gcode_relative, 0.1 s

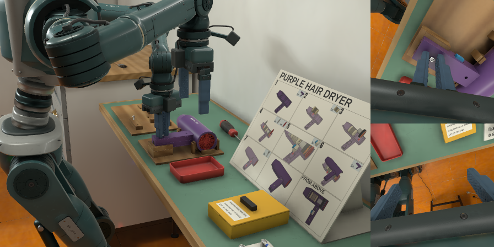R 288 -390 256, 0 0 -100, 0 -100 0, 110. L 310 -76 64, -1 0 -100, 93 37 -1, 12. Base. Camera -47 -1270 543, 32 88 -34, 94 -34 0

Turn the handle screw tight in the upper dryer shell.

T2 G91 G1 X-0.4 Y-0.7 Z0.7 A0.0 B0.0 C2.8 S22.5
